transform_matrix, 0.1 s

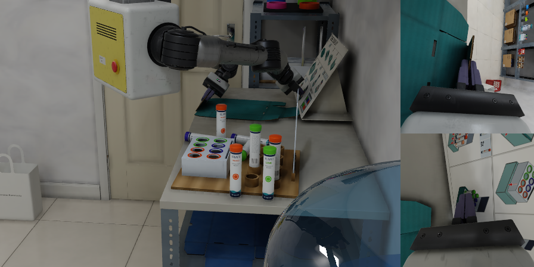R 760 58 925, 77 7 -64, 62 -37 70, 0. L 420 238 899, -77 -16 -62, -57 61 55, 3. Base. Camera -741 -1607 1528, 49 80 -34, 85 -52 0
right matrix: 0.185 0.617 0.765 0.760 0.928 -0.365 0.070 0.058 0.322 0.698 -0.640 0.925; gripper: 0.000
left matrix: -0.291 -0.568 -0.770 0.420 -0.773 0.613 -0.160 0.238 0.564 0.549 -0.617 0.899; gripper: 0.003
base: 0.000 0.000 0.000

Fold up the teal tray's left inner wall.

right matrix: 0.186 0.618 0.764 0.762 0.928 -0.366 0.070 0.055 0.323 0.696 -0.642 0.921; gripper: 0.005
left matrix: -0.281 -0.572 -0.770 0.417 -0.774 0.610 -0.171 0.237 0.568 0.548 -0.614 0.894; gripper: 0.000
